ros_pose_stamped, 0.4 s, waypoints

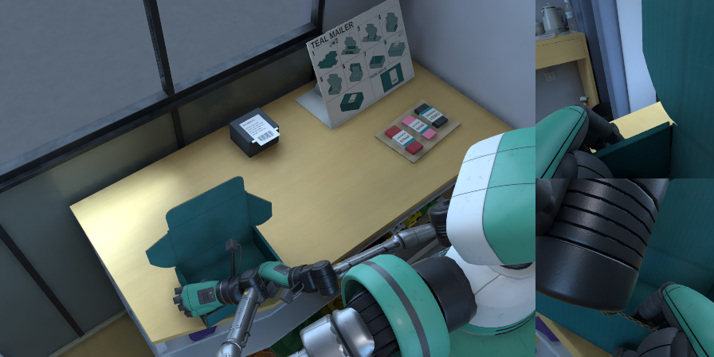R 340 306 27, 0 46 -89, 95 27 14, 0, tips 14 42 123, 18 55 124, 4 53 124, -12 52 120, -27 51 108. L 423 464 35, 54 20 -82, -1 -97 -24, 10, tips 16 -29 123, 21 -57 125, 4 -52 124, -12 -50 122, -27 -53 109. Base. Camera -179 516 1205, 56 -26 -78, -43 -90 0
right_pose: {position: {x: 0.3397, y: 0.3064, z: 0.0272}, orientation: {x: -0.572, y: -0.786, z: -0.190, w: 0.138}}
right_gripper: {position: 0.0000}
right_thumb: {thumb_x: 0.0140, thumb_y: 0.0421, thumb_z: 0.1226}
right_index: {index_x: 0.0177, index_y: 0.0549, index_z: 0.1245}
right_middle: {middle_x: 0.0044, middle_y: 0.0531, middle_z: 0.1242}
right_ring: {ring_x: -0.0123, ring_y: 0.0516, ring_z: 0.1197}
right_little: {little_x: -0.0274, little_y: 0.0509, little_z: 0.1085}
left_pose: {position: {x: 0.4225, y: 0.4644, z: 0.0349}, orientation: {x: -0.952, y: 0.038, z: -0.281, w: 0.114}}
left_gripper: {position: 0.0097}
left_thumb: {thumb_x: 0.0158, thumb_y: -0.0295, thumb_z: 0.1234}
left_index: {index_x: 0.0212, index_y: -0.0569, index_z: 0.1248}
left_middle: {middle_x: 0.0040, middle_y: -0.0515, middle_z: 0.1242}
left_ring: {ring_x: -0.0124, ring_y: -0.0502, ring_z: 0.1219}
left_little: {little_x: -0.0273, little_y: -0.0528, little_z: 0.1094}
base: {forward: 0.0000, left: 0.0000, turn_left: 0.000}

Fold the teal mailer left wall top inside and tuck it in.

right_pose: {position: {x: 0.3402, y: 0.3047, z: 0.0224}, orientation: {x: -0.573, y: -0.786, z: -0.188, w: 0.138}}
right_thumb: {thumb_x: 0.0110, thumb_y: 0.0624, thumb_z: 0.1133}
right_index: {index_x: 0.0193, index_y: 0.0354, index_z: 0.1152}
right_middle: {middle_x: 0.0049, middle_y: 0.0447, middle_z: 0.1201}
right_ring: {ring_x: -0.0119, ring_y: 0.0507, ring_z: 0.1196}
right_little: {little_x: -0.0274, little_y: 0.0509, little_z: 0.1084}
left_pose: {position: {x: 0.4222, y: 0.4646, z: 0.0195}, orientation: {x: -0.948, y: 0.011, z: -0.291, w: 0.126}}
left_gripper: {position: 0.0089}
left_thumb: {thumb_x: 0.0149, thumb_y: -0.0355, thumb_z: 0.1243}
left_index: {index_x: 0.0214, index_y: -0.0586, index_z: 0.1255}
left_middle: {middle_x: 0.0040, middle_y: -0.0594, middle_z: 0.1251}
left_ring: {ring_x: -0.0124, ring_y: -0.0578, ring_z: 0.1219}
left_little: {little_x: -0.0278, little_y: -0.0602, little_z: 0.1094}
base: {forward: -0.0001, left: -0.0001, turn_left: 0.000}
